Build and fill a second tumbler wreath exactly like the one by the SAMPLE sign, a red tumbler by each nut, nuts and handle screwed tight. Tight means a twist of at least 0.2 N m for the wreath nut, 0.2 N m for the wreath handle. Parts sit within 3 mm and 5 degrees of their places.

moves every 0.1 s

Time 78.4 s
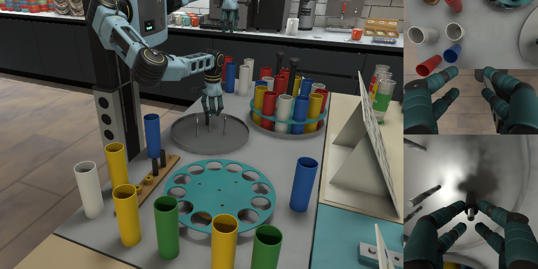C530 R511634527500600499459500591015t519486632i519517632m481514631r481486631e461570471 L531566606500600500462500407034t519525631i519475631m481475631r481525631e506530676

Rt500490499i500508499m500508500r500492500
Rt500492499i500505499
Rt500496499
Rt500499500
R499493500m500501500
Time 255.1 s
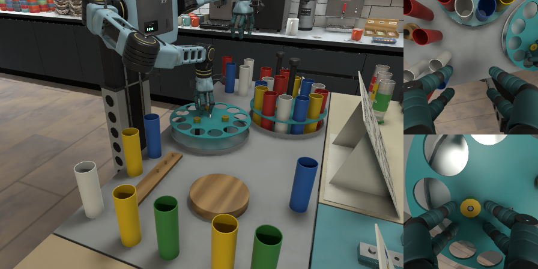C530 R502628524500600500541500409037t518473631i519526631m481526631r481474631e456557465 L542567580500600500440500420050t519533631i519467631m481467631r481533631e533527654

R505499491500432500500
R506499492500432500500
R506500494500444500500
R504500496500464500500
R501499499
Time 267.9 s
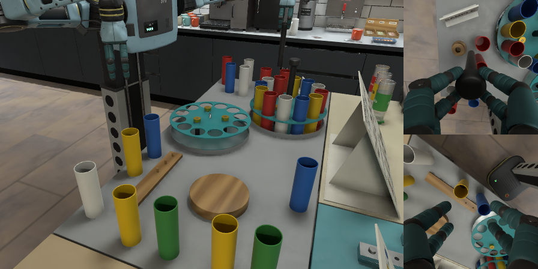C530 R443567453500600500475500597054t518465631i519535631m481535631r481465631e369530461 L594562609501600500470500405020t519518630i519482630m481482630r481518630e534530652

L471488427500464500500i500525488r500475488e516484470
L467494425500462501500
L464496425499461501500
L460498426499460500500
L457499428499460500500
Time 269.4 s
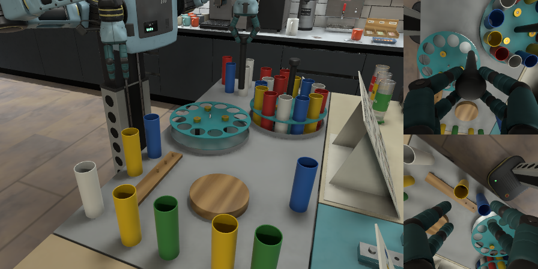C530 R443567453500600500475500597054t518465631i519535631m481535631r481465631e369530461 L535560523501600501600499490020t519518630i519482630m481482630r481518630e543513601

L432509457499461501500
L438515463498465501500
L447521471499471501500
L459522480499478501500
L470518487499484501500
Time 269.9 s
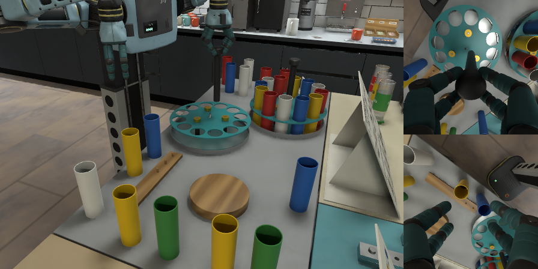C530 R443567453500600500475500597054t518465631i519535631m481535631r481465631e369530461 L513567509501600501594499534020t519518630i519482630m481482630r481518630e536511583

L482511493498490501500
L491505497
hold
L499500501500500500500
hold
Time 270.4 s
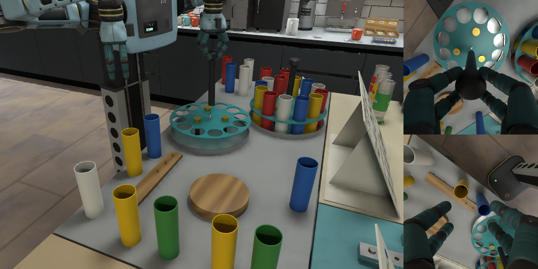C530 R443567453500600500475500597054t518465631i519535631m481535631r481465631e369530461 L509569507500600500592500540020t519518630i519482630m481482630r481518630e535512580

L500499502
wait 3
L500499502
L500499502
hold
L500499502
hold
hold
L497506508
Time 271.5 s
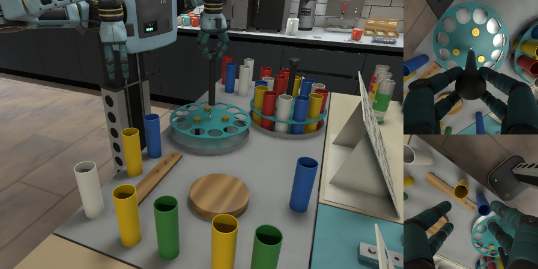C530 R443567453500600500475500597054t518465631i519535631m481535631r481465631e369530461 L510569507500600500592500540020t519518630i519482630m481482630r481518630e535512580

L495513513t499485495i501525488m501526488r501475489
L495518513
L497519508
L499519504i501525488m501525488r501475489
L499518502i501524489m501524489r501476490
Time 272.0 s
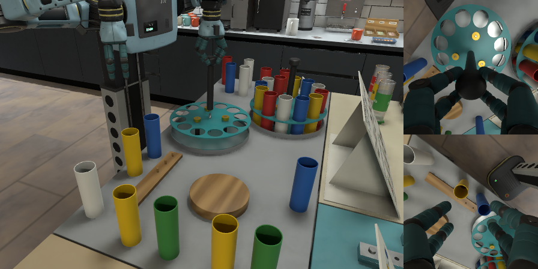C530 R443567453500600500475500597054t518465631i519535631m481535631r481465631e369530461 L508575511500600500592500540020t519518630i519482630m481482630r481518630e536514582

L499512502t499486495i501523489m501524489r501477490
Li501523490m501523490r501477490
Lt499487495i501522490m501523490r501478490
Li501522490m501522490r501478490
Li501522490m501522490r501478490
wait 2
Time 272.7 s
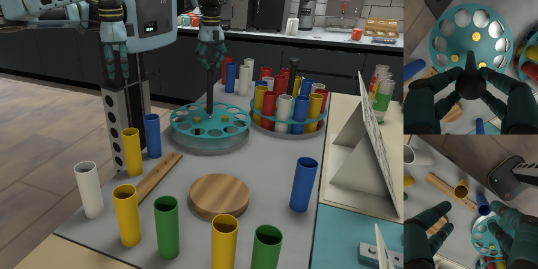C530 R443567453500600500475500597054t518465631i519535631m481535631r481465631e369530461 L508579511500600500592500540020t519518630i519482630m481482630r481519630e537515581

hold
L500500501
hold
hold
L499499501
L499499501
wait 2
L501500502
L501501502499500500500
L501503502
L501505502
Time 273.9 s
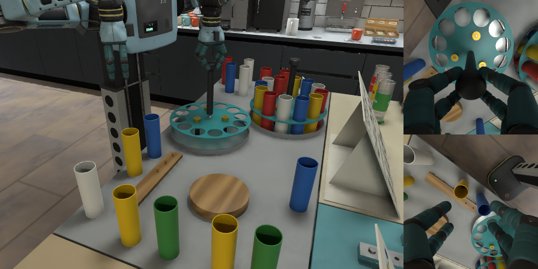C530 R443567453500600500475500597054t518465631i519535631m481535631r481465631e369530461 L508580510500600500592500540020t519518630i519482630m481482630r481519630e537515581

L500504502
L500503502
hold
Li501522490m501523490r501477490
hold
Li501523490m501523490r501477490
L500500502
L500496502
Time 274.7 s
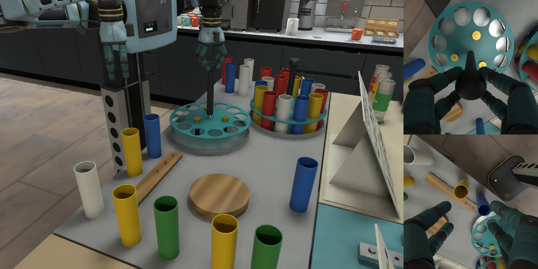C530 R443567453500600500475500597054t518465631i519535631m481535631r481465631e370531461 L509580510500600499592500540020t519518630i519482630m481482630r481518630e537516581

L500494502
hold
hold
hold
hold
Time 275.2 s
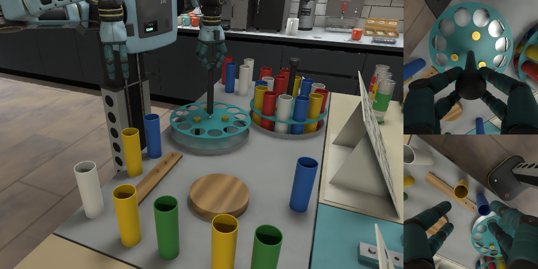C530 R443567453500600500475500597054t518465631i519535631m481535631r481465631e369530461 L509579511500600500592500540020t519518630i519482630m481482630r481518630e537515582

hold
L500503501
L500507502
L500507502
hold
hold
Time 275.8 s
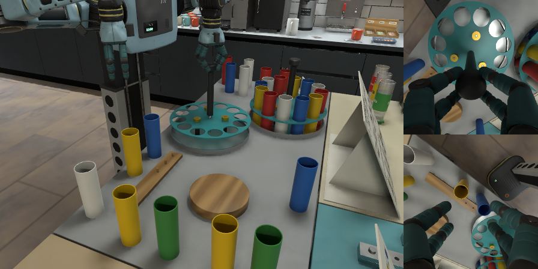C530 R443567453500600500475500597054t518465631i519535631m481535631r481465631e369530461 L509581511500600500592500540020t519518630i519482630m481482630r481518630e537516581

hold
L500502501
L500504501
L500506501
L500506502500504500500i501522490m501523490r501477490
L500504502500522500500i501522490m501523490r501477490
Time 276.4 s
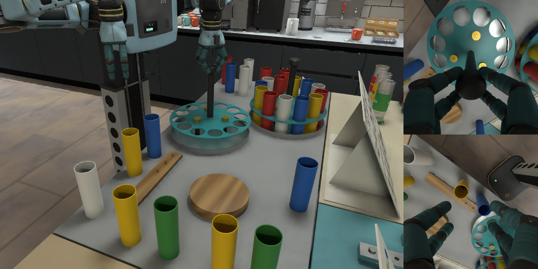C530 R443567453500600500475500597054t518465631i519535631m481535631r481465631e369530461 L509583510500600500592500539020t519518630i519482630m481482630r481518630e537517581

L499502502500543500500i501523490m501523490r501477490
L500501501500559500500i501523489m501523489r501477490
L500501501500566500500i501523490m501523490r501477490
L500501501500569500500i501523490m501523490r501477490
L500501501500569500500i501523489m501523489r501477490e502508499
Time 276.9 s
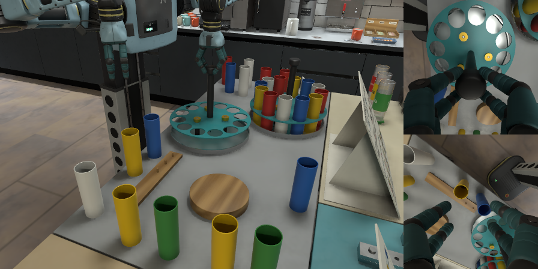C530 R443567453500600500475500597054t518465631i519535631m481535631r481465631e369530461 L509583511500600500594500465020t519518630i519482630m481482630r481518630e538520581

L500501501500569500500i501523489m501523489r501477490
L500501501500569500500i501523489m501523489r501477490
L500501501499569500500i501523489m501523489r501477490
L500501501499570500500i501523489m501523489r501477490
L500501501499569499500i501523489m501523489r501477490
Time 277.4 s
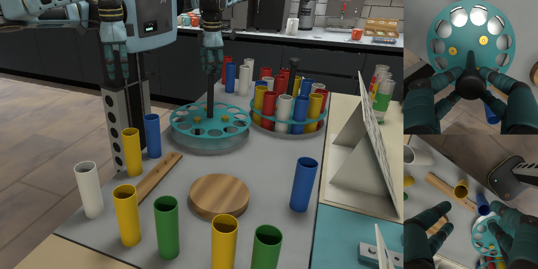C530 R443567453500600500475500597054t518465631i519535631m481535631r481465631e369530461 L509583511499600500522500403020t519518630i519482630m481482630r481518630e539524581

L500501501500569499500i501523489m501523489r501477490
L500501501500569499500i501523489m501523489r501477489
L500501501500569500500i501523489m501523489r501477489
L500501501500569500500i501523489m501523489r501477489
L500501501500569500500t499486495i501523489m501523489r501477490e500503499
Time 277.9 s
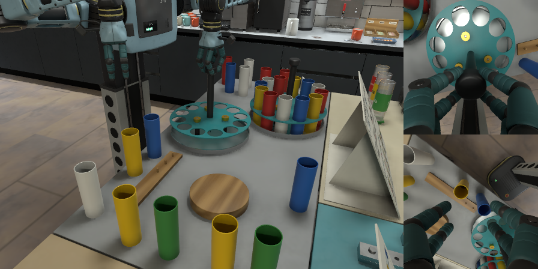C530 R443567453500600500475500597054t518465631i519535631m481535631r481465631e369530461 L509583511500600500431500428020t519518630i519482630m481482630r481518630e540527581

L500501501500569500500i501523489m501524489r501477490
L500501501500570500500i501523489m501524489r501477489
L500501501500570500500i501523489m501523489r501477489
L500501501500569500500i501523489m501523489r501477489
L499501501500569500500i501523489m501523489r501477489
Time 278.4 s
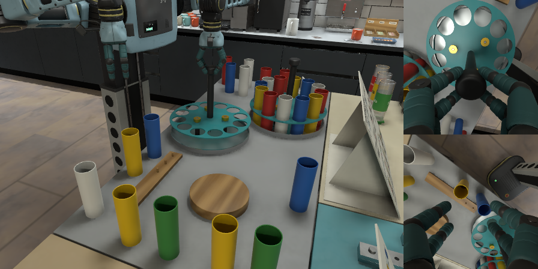C530 R443567453500600500475500597054t518465631i519535631m481535631r481465631e369530461 L509584511500600500402500518020t519518630i519482630m481482630r481519630e540528580

L499501501500569500500i501523489m501523489r501477489
L500501501500569500500i501523489m501523489r501477489
L500501501500569500500i501523489m501523489r501477489
L500501501500569500500i501523489m501523489r501476489
L500501502500566500500i501523489m501523489r501476489
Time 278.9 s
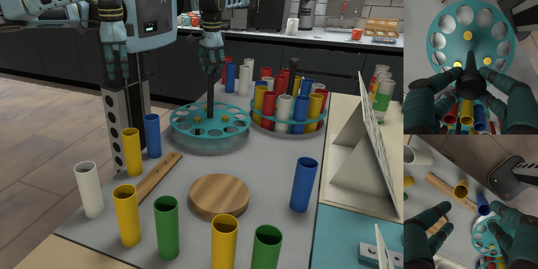C530 R443567453500600500475500597054t518465631i519535631m481535631r481465631e369530461 L509584511500600500461500592020t519518630i519482630m481482630r481519630e540531580

L500501502500547500500i501523489m501524489r501476489
L500501501500526500500i501523489m501524489r501476489
Li501523489m501524489r501476489
Li501523489m501523489r501476489
Li501523489m501523489r501476489
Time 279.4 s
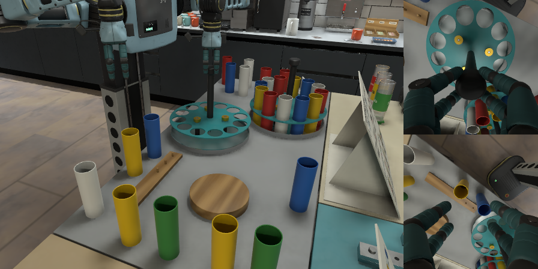C530 R443567453500600500475500597054t518465631i519535631m481535631r481465631e369530461 L509584511500600500502500600020t519518630i519482630m481482630r481519630e540531580

Li501523489m501523489r501476489
Lt500493498i501512496m501512496r501488496
Lt500499500i500499500m500500501r500499500
Lt500502500i500498500m500498500r500502500
Lt500504500i500496500m500496500r500504500
Lt500507500i500493500m500493500r500507500
Lt499508500i500492500m500491500r500508500
L499500502t499506501i500494501m500494501r500506501
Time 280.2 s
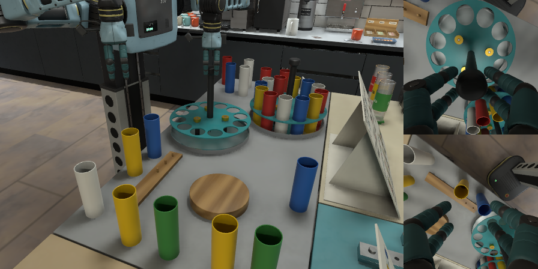C530 R443567453500600500475500597054t518465631i519535631m481535631r481465631e369530461 L509584510500600500502500600037t519527630i519474630m481473631r481527630e540532580

Lt500502501i500497501r500502501
L499499502500488500500i500499501
L500498502500467500500
L500497502500447500500e499492500
L500498502500436500500
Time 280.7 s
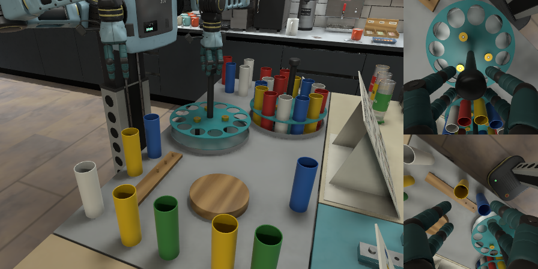C530 R443567453500600500475500597054t518465631i519535631m481535631r481465631e369530461 L509584511500600500474500596040t519528631i519472631m481472631r481528631e540531580

L500498502499432500500
L500499501499431500500
L500499501499431500500
L500500502500431500500
L499500502500431500500
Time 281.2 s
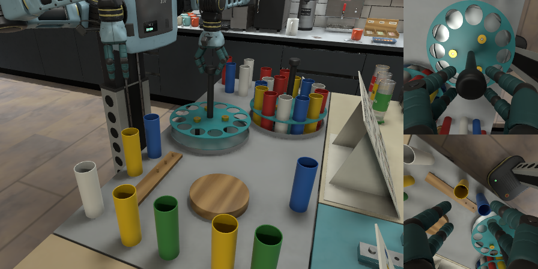C530 R443567453500600500475500597054t518465631i519535631m481535631r481465631e369530461 L509583511500600500402500522040t519528631i519472631m481472631r481528631e540528581

L499500502500431500500
L499499501500431500500
L500499501500431500500
L500499501500431500500
L500500502499431500500
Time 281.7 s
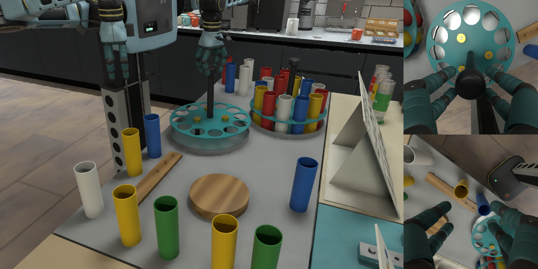C530 R443567453500600500475500597054t518465631i519535631m481535631r481465631e369530461 L509583510500600500428500431040t519528631i519472631m481472631r481528631e540527581

L500500502500431500500e499492501
L500499502500431500500
L500499501500431500500
L499499501500431500500
L499500502500432500500
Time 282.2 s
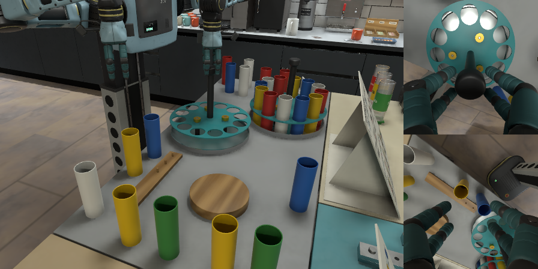C530 R443567453500600500475500597054t518465631i519535631m481535631r481465631e369530461 L509583510500600500509500400040t519528631i519472631m481472631r481528631e539524581

L499500502500432500500
L500500502500431500500
L500499501500431500500
L500499501500431500500e496489499
L500499501500431500500
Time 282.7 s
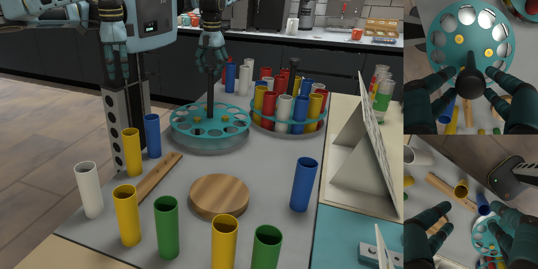C530 R443567453500600500475500597054t518465631i519535631m481535631r481465631e369530461 L509583511500600500588500452040t519528631i519472631m481472631r481528631e539521581

L500499502500431500500
L500499502500431500500
L500499502500443500500
L500500502500464500500
hold
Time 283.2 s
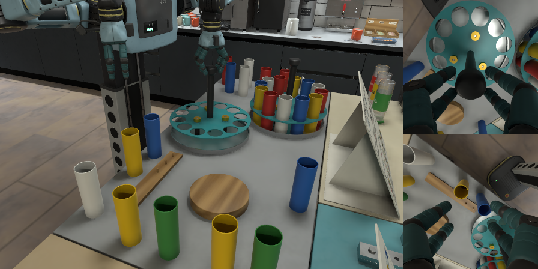C530 R443567453500600500475500597054t518465631i519535631m481535631r481465631e369531461 L509583511500600500592500539040t519528631i519472631m481472631r481528631e537517581

hold
hold
hold
Lt500494500i500506500m500506500r500494500
Li500510500
Lt500494500i500505500m500506500r500494500
